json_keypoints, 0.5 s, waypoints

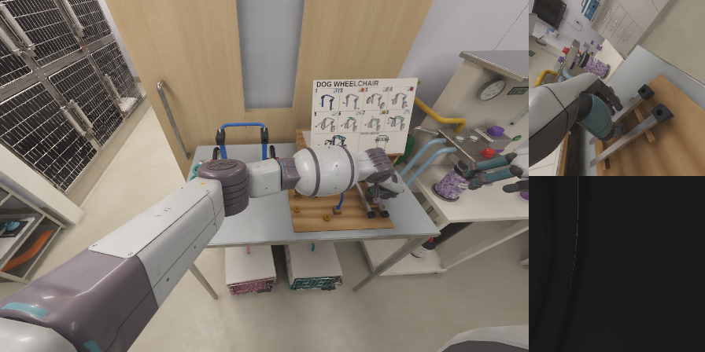R 416 -598 1162, 32 -11 -94, 34 94 0, 58, tips 21 20 153, 33 97 155, 9 100 155. L 580 -471 918, 34 -1 -94, 2 100 0, 28, tips 21 -34 154, 33 -82 155, 9 -82 155. Head -3 47. Camera 124 -4 1537, 68 -3 -73, -5 -100 0
{"right": {"points": [377.6, -585.0, 1274.9, 402.2, -635.3, 1161.7, 429.0, -561.6, 1162.0], "thumb": [21.4, 19.6, 153.1], "index": [33.3, 96.6, 154.8], "middle": [8.9, 100.0, 154.6]}, "left": {"points": [538.9, -470.0, 1030.6, 580.2, -446.9, 917.7, 579.4, -494.9, 917.8], "thumb": [21.4, -33.7, 153.5], "index": [33.2, -82.3, 154.7], "middle": [9.1, -81.9, 154.8]}, "head": [-0.051, 0.820]}

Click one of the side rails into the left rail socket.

{"right": {"points": [377.7, -585.1, 1274.8, 406.7, -623.1, 1161.6, 424.6, -574.0, 1161.8], "thumb": [21.3, 28.9, 153.1], "index": [33.3, 82.0, 154.9], "middle": [8.8, 84.5, 154.6]}, "left": {"points": [539.0, -470.1, 1030.6, 580.3, -447.0, 917.8, 579.5, -494.8, 917.8], "thumb": [21.3, -33.9, 153.5], "index": [33.2, -82.3, 154.8]}}
